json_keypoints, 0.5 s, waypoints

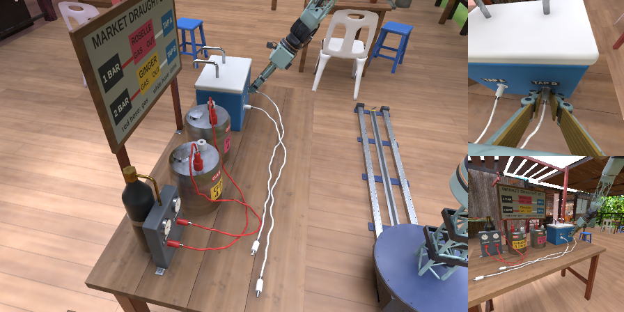R 958 -405 110, 56 17 -81, 4 -98 -18, 22. Camera 775 881 851, 16 -72 -68, -98 -22 1
{"arm": {"points": [890.5, -425.0, 207.3, 957.4, -384.6, 113.9, 958.9, -425.7, 106.6]}}

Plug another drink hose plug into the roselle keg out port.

{"arm": {"points": [887.7, -425.8, 209.0, 955.1, -379.7, 117.1, 957.1, -432.4, 107.7]}}
